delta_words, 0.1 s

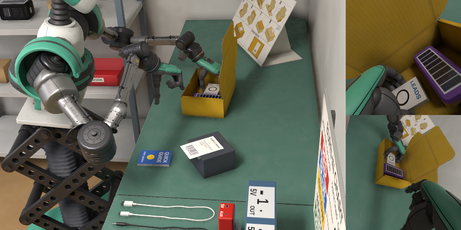R -76 819 1457, 10 99 -8, 72 -1 69, 71, tips 15 -12 123, 15 105 124, 6 43 74, -10 40 66, -21 39 60. L 79 963 1718, 0 100 -8, -95 2 32, 49, tips 15 -13 124, 21 -76 125, 5 -77 125, -12 -77 121, -27 -73 109. Base. Camera 982, -4 53 85, 100 8 0

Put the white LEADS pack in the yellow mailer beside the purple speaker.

R right 0 open 1t500500501i500500501m500500500r500500500l500500500 L down 2 tipaway 0 close 13t500499500i500500500m500500500 B500500500
